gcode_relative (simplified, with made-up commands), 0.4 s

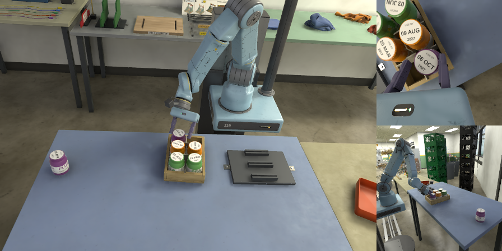R 392 -304 86, 65 -27 -71, -38 -92 0, 60. Camera 1249 -328 803, -78 7 -63, 3 100 7

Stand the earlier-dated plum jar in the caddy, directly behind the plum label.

G91 G1 X10.7 Y-38.8 Z36.6 A-0.5 B-0.3 C-2.5 S59.6
